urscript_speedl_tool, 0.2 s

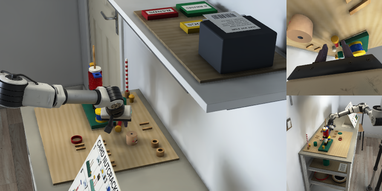R -101 990 1585, 4 83 56, -100 1 7, 44. Base. Camera 1044, 0 48 88, 100 1 0

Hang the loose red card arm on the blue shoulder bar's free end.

speedl(in_tool([0.040, 0.014, 0.066, 0.05, 0.01, 0.07]), a=5)
rq_move(152)
set_base([0.000, 0.000, 0.00])
